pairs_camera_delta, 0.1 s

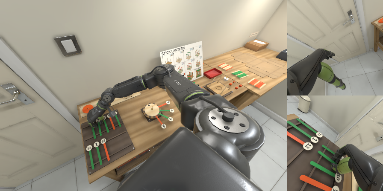R -270 175 639, -5 69 72, -88 31 -36, 4, tips 16 37 124, 23 57 125, 6 56 125, -10 41 57, -21 40 52. L -570 304 78, 0 67 74, 66 56 -51, 96, tips 15 12 123, 21 -106 124, 4 -106 125, -13 -107 122, -28 -104 102. Base. Head -41 48. Camera 607, 0 -67 -74

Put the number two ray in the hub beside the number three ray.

R: position x=+1 y=-2 z=-3 grip=-4 thumb thumb_x=+2 thumb_y=+23 thumb_z=-9 index index_x=-2 index_y=-12 index_z=-5 middle middle_x=-1 middle_y=-12 middle_z=-6 ring ring_x=+0 ring_y=+1 ring_z=-2 little little_x=+0 little_y=+0 little_z=-1 | L: position x=-1 y=+0 z=+0 | base forward=+0 left=+0 turn_left=+0.0
